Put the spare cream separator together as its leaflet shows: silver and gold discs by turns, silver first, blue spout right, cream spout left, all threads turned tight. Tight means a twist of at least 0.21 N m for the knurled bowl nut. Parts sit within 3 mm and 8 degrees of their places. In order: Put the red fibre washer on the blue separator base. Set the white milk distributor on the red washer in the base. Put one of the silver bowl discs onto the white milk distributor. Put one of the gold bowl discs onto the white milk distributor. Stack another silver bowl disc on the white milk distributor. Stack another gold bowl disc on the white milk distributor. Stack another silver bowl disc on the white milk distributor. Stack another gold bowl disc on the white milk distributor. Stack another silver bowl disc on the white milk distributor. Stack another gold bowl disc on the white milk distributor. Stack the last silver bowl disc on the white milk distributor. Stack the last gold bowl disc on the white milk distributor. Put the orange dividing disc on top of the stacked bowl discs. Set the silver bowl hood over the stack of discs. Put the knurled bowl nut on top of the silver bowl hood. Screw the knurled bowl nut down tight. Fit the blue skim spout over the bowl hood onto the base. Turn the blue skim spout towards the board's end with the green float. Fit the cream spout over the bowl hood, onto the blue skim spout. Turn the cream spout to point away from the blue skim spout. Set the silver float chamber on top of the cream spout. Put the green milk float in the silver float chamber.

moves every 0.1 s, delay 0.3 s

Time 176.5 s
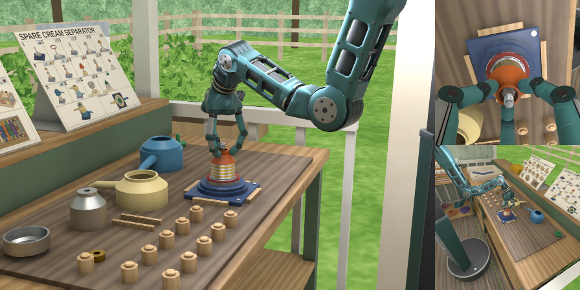C515 R504592582501600500547499412030t500477652i521512653m481511653e561555527

Rt500487500i511507500m488507500
Rt500483500i515509500m484509500
Rt500482500i516510500m483510500
Rt500482500i517510500m483510500
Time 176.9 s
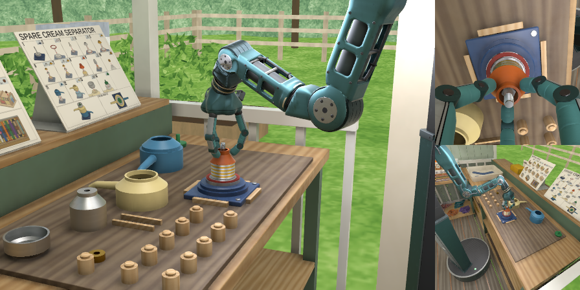C515 R504592582501600500547499412040t500472653i525515653m477513653e561555527

Rt500486500i512507500
Rt500492500i506504500
hold
hold
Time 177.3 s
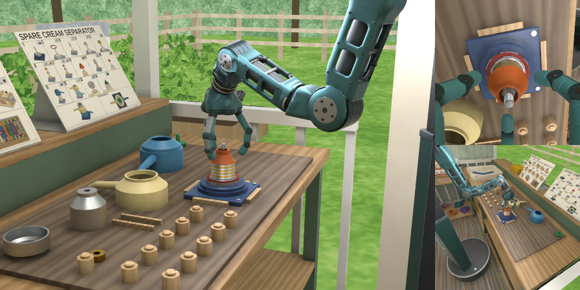C515 R504592582501600500547499412083t500450653i544525653m457525653e561555527

Rm499501500
R500499500
hold
R499492499
R498481498500499500500
R488475492500496500500
